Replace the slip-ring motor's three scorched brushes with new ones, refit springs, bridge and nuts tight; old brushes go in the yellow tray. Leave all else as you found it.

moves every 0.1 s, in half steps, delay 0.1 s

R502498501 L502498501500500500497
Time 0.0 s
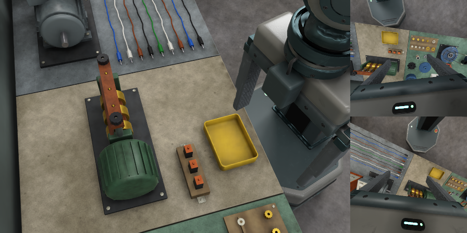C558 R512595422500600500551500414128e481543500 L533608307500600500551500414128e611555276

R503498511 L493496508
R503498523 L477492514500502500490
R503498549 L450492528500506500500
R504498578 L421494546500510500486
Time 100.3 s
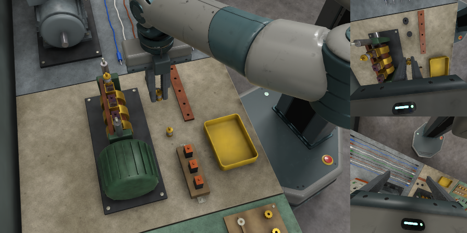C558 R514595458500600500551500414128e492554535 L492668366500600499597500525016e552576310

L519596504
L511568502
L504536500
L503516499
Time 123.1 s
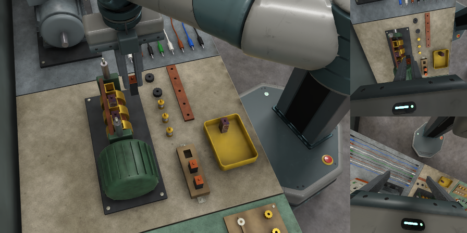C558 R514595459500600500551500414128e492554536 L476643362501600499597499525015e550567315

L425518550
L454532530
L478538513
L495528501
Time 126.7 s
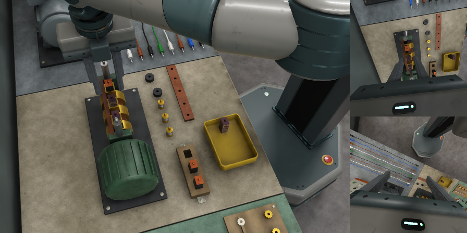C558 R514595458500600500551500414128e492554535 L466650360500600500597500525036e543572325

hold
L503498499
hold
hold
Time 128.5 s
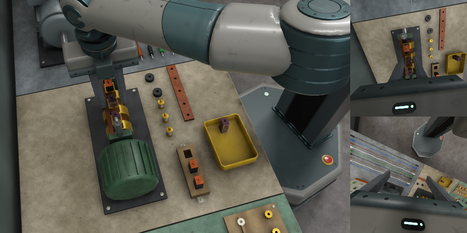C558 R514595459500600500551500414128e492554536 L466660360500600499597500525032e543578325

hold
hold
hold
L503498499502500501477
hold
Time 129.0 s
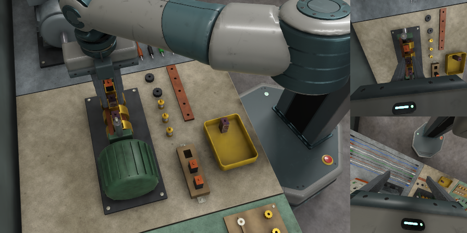C558 R514595458500600500551500414128e492554536 L466660359500600499597500525015e543578325

hold
hold
hold
hold
L503484499
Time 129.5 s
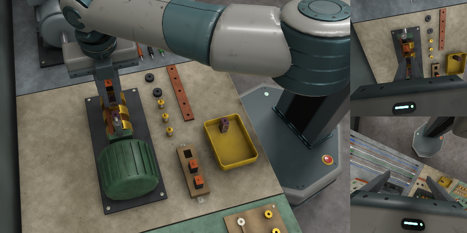C558 R514595459500600500551500414128e492554536 L466660359500600500597500525015e543578324

L504468500
L504448500
L507440500
L517438499
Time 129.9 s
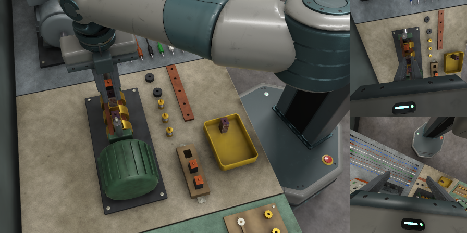C558 R514595458500600500551500414128e492554536 L466654359500600500597500525015e543576324

L534444495
L566462488
L595478483
L617492480e561474418
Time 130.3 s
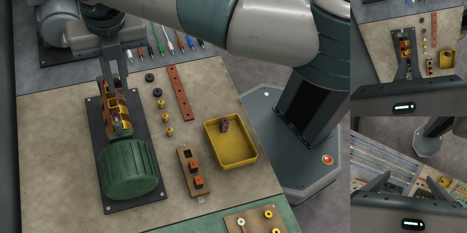C558 R514595459500600500551500414128e492554536 L473646359500600500597500525015e547569320

L627498479
L631502481
L634504480
L632506479
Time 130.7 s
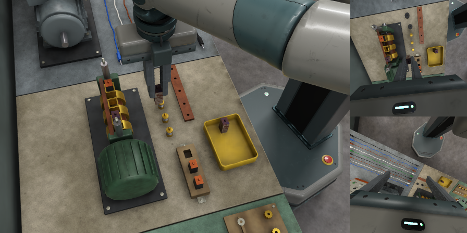C558 R514595458500600500551500414128e492554536 L497646355499600500597501525015e562564301

L632510479
L632516479e573496441
L629524480
L618544483
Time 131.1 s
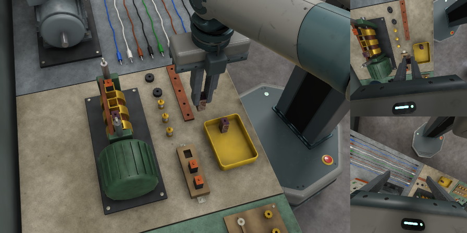C558 R514595458500600500551500414128e492554536 L519648351499600500597501525015e576563290

L603566485
L574588489
L549598492
L525586497e497552493
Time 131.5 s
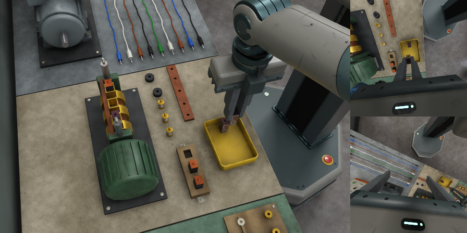C558 R514595458500600500551500414128e492554536 L534662349500600500597500525015e583571284

L513564498
L505534499
hold
L503502499
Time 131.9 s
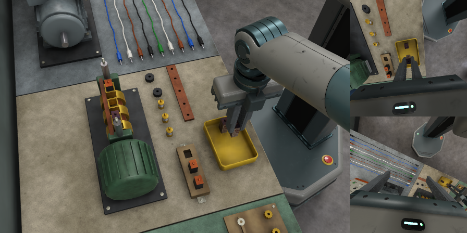C558 R514595458500600500551500414128e492554536 L535670349500600500597500525015e582576283

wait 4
L502498501
hold
hold
hold
L502508501
L502520501
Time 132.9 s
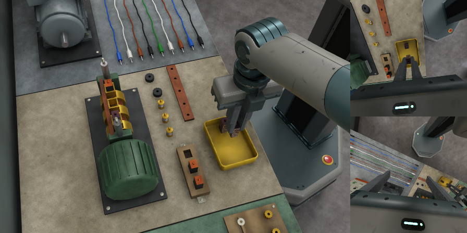C558 R514595458500600500551500414128e492554536 L535671349500600500597500525015e582576283

L502538501
L502548501
L502552501
L502548501
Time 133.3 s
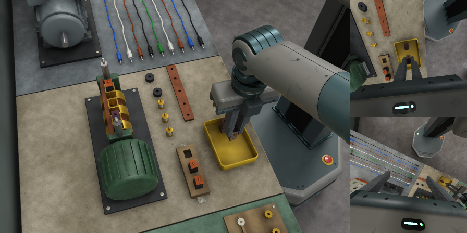C558 R514595458500600500551500414128e492554536 L535678349501600500597499525015e580582284

L502536501
L502522501
hold
L503502499
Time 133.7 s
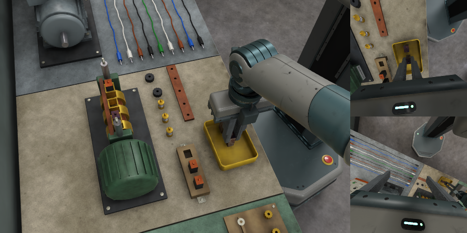C558 R514595458500600500551500414128e492554536 L534684349500600500597500525015e580585284

L503502499
hold
hold
L503502499500500500517
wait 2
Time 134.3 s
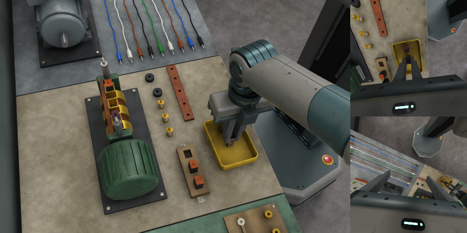C558 R514595458500600500551500414128e492554536 L534684349500600500597500525016e580586284

hold
L504490500
L503478499
L501462498e503472499
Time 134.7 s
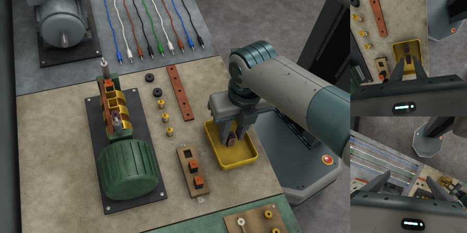C558 R514595458500600500551500414128e492554536 L534684349500600500597500525032e580586284

L499448497e502458501
L486444489e505462499
L469456474e507472497
L447474456500500500503
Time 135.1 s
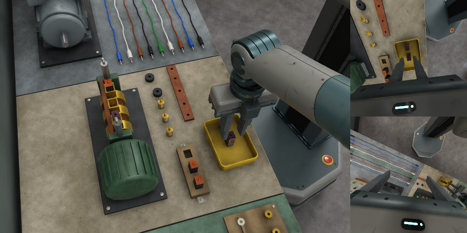C558 R514595458500600500551500414128e492554536 L534676348500600500597500525032e580580284

L429486440
L419494432
L418498431
L429500443
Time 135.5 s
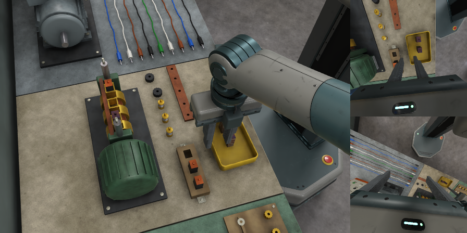C558 R514595458500600500551500414128e492554536 L522673339501600500597499525035e580578284

L449504457
L471506475
hold
hold
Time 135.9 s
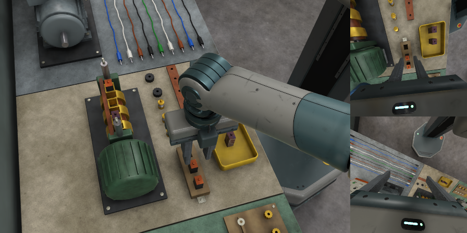C558 R514595458500600500551500414128e492554536 L512674331501600500597499525035e578580285

hold
L503498499
hold
L503506499500500500497
L502518501e492506505
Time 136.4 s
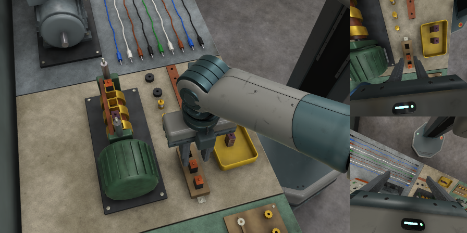C558 R514595458500600500551500414128e492554536 L511674331500600500597500525035e578580285

L502534501
L502544501
L502544501
L503532499
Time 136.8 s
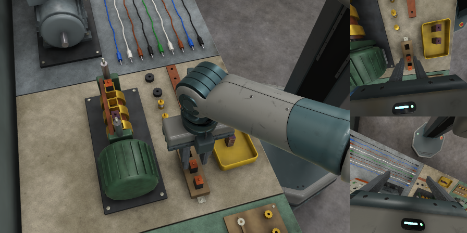C558 R514595458500600500551500414128e492554536 L511679331500600500597500525032e577582286

L503518499
hold
hold
hold
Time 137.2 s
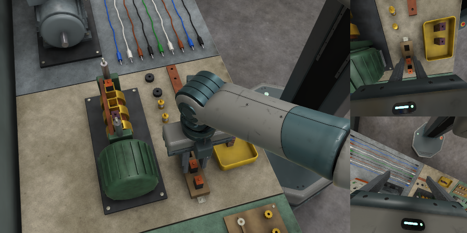C558 R514595458500600500551500414128e492554536 L511684331500600500597500525032e577585286

L503498499500498500491
hold
hold
hold
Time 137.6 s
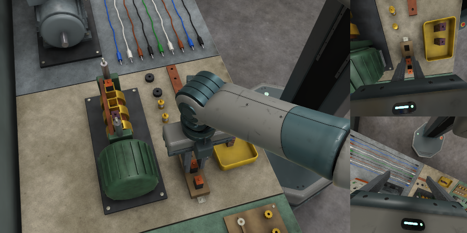C558 R514595458500600500551500414128e492554536 L511684331501600500597500526023e577585286

L502498501499500502477
hold
hold
hold
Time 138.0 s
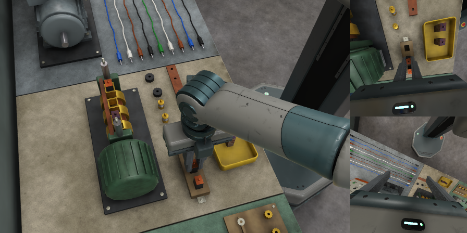C558 R514595458500600500551500414128e492554536 L511684331500600499597500526015e577585286

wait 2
L503484499
L503466499
L500438500
L498416503
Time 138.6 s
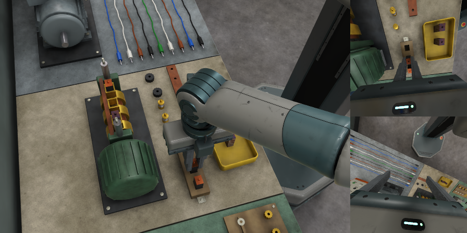C558 R514595458500600500551500414128e492554536 L511680331500600499597500526015e577582286

L487394511
L472384518e484434518
L454384530501502498500
L437394542
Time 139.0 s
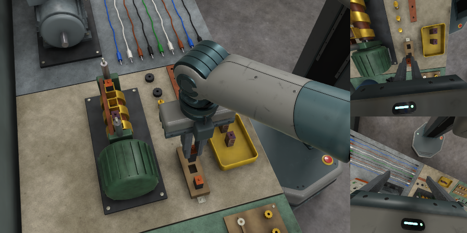C558 R514595458500600500551500414128e492554536 L508662333500600499597500526015e575572288

L421410553
L410426560
L402446565
L396460568
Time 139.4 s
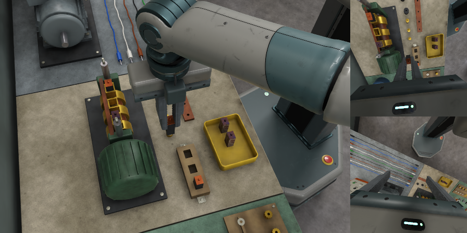C558 R514595458500600500551500414128e492554536 L495648341501600500597499525015e566567296

L393474568
L395486569
L409502562
L426518549
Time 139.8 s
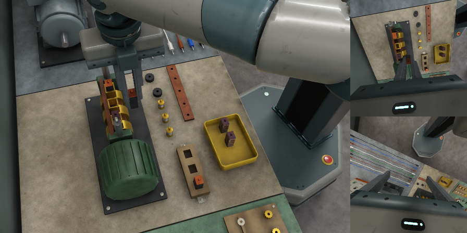C558 R514595459500600500551500414128e492554536 L474643354502600500597498525015e548568318

L455532529
L478536513
L496528502
hold
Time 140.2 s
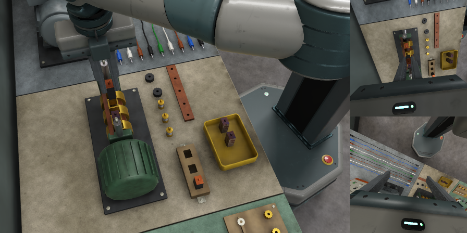C558 R514595459500600500551500414128e492554535 L466648359501600500597499525015e544571325

hold
hold
L503508499
L503520499
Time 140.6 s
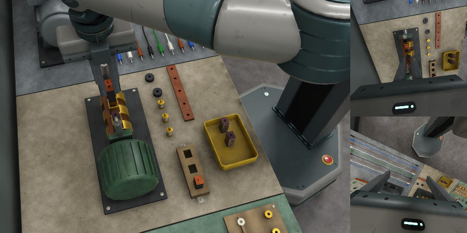C558 R514595458500600500551500414128e492554536 L466650360500600500597500525015e543572325

L504526498
L504526498e498514503
L503528499e496512507
L503532499e497518505
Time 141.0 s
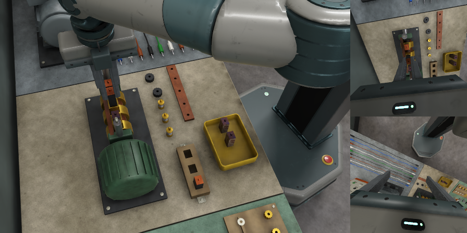C558 R514595458500600500551500414128e492554536 L466654359501600500597499525015e543575325

L503532499
L503526499
L503514499
hold
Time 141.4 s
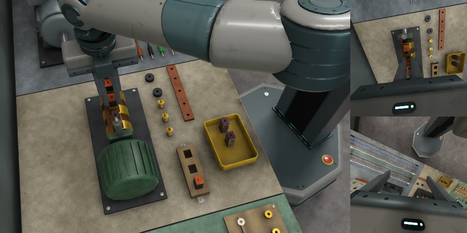C558 R514595458500600500551500414128e492554536 L466660360501600500597499525015e543577325

hold
hold
L503502499500498500517
hold
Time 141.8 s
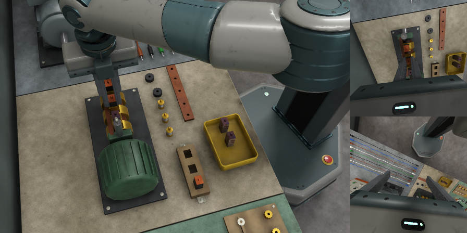C558 R514595459500600500551500414128e492554535 L466660360500600500597500525015e543577325

hold
hold
L504494500
L505482499
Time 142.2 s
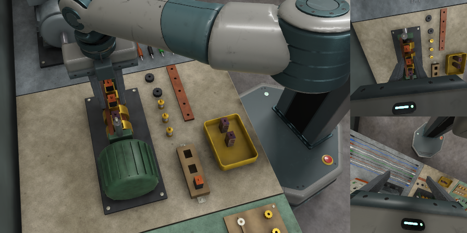C558 R514595458500600500551500414128e492554536 L466660360500600500597500526032e543578325

L504468498
L504448493
L506436487500502500503
L511446470
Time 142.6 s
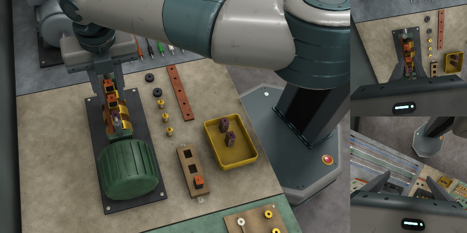C558 R514595458500600500551500414128e492554536 L466653359500600500597500526035e544573324

L517468452
L518490448
L515502453
L510504471
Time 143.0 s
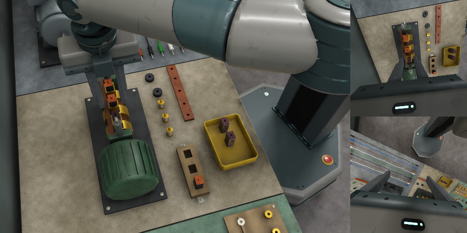C558 R514595458500600500551500414128e492554535 L468649351500600500597500525035e546571320

hold
hold
hold
hold
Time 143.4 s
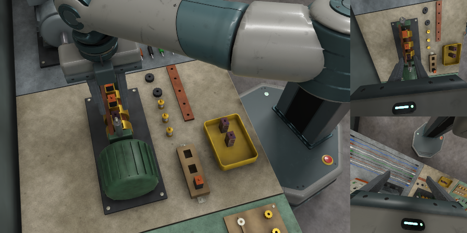C558 R514595459500600500551500414128e492554536 L469650349501600500597500525035e547572318

hold
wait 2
L505498499
hold
hold
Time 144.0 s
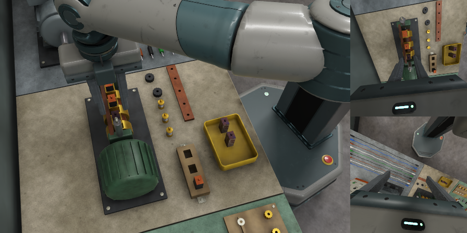C558 R514595459500600500551500414128e492554536 L469650349501600500597500525035e548572317

hold
L503510499500500500497
L502526501
L502542501
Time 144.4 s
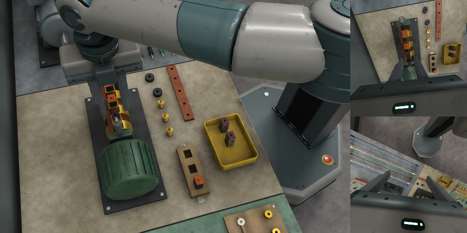C558 R514595458500600500551500414128e492554536 L469652349501600500597499525032e547573318

L502546501
L503538499
L503524499
L503512499
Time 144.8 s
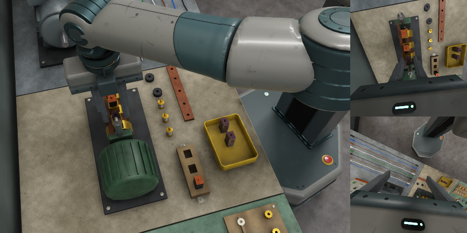C558 R514595458500600500551500414128e492554536 L469658349501600500597499525032e547577318

hold
hold
L503498499501500503491
hold
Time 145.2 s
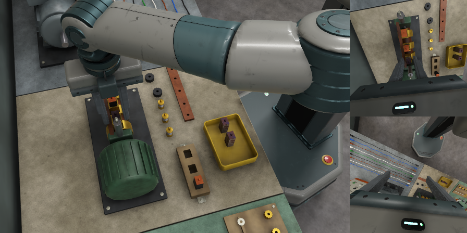C558 R514595459500600500551500414128e492554536 L469660349500600500597500525030e547578318

hold
hold
hold
L503498499500500500477
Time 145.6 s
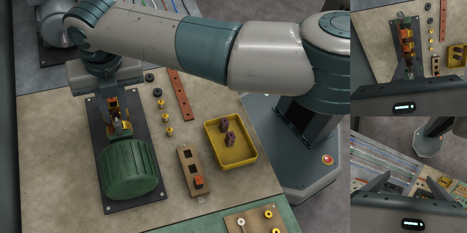C558 R514595458500600500551500414128e492554536 L469660349500600500597500525023e547577317

hold
hold
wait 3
L504484500
L505470499
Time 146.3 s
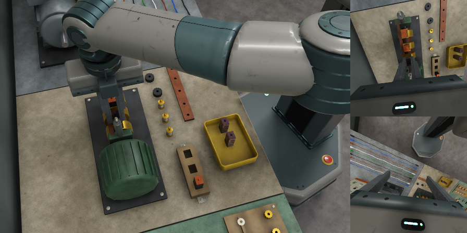C558 R514595458500600500551500414128e492554536 L469660349500600500597500525015e547577317

L505450499
L507440500
L517436499
L534444495
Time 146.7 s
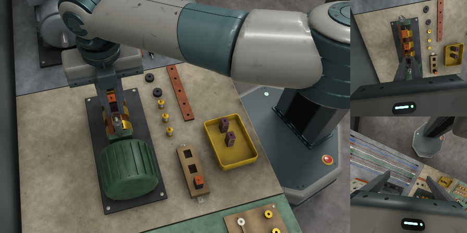C558 R514595459500600500551500414128e492554536 L470650349500600500597500525015e548572316

L565462490
L594480484501500498500e555466437
L616492482e570472423
L628496482
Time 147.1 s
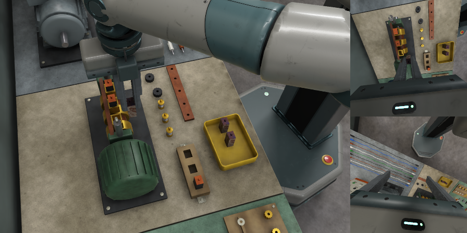C558 R514595458500600500551500414128e492554536 L480646347499600499597501525015e554567309

L632500482
L632502482
L632506482
L632510482
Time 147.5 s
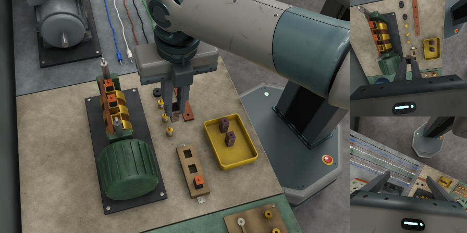C558 R514595458500600500551500414128e492554536 L505646344499600500597501525015e572563292

L631516481
L628526482e578508449
L618544483e573516453
L603564485
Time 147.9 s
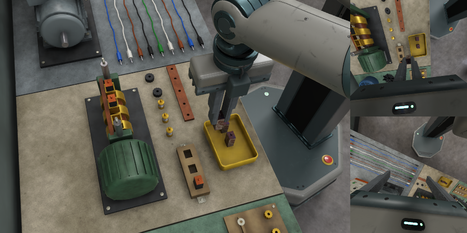C558 R514595458500600500551500414128e492554536 L525649341499600500597501525015e584564284

L576586490
L548598494
L525586497
L513564498
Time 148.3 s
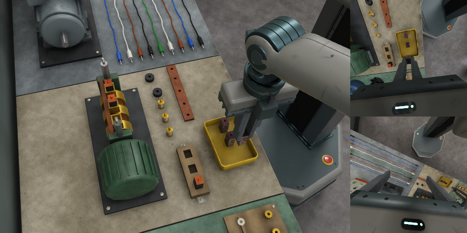C558 R514595458500600500551500414128e492554536 L537666339501600500597499525015e591574278

L504534500
L503514502
hold
hold
